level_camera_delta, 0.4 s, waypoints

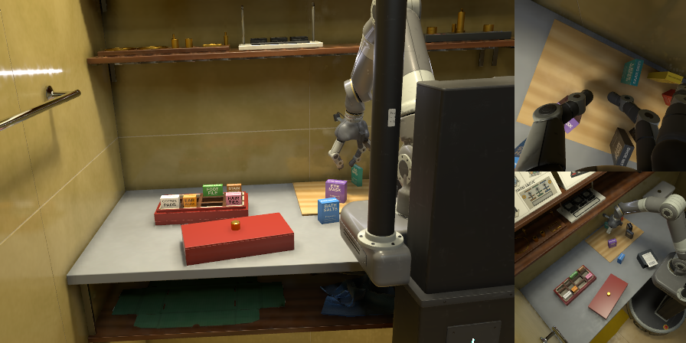R 298 487 1572, -6 96 29, 92 -6 39, 25, tips 0 -25 176, 30 125 157, 0 23 178, -30 125 157. Camera 606, -1 31 95, 100 4 0

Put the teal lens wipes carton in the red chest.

R558503568513521504501t500501500i500500500m500500500r500500500
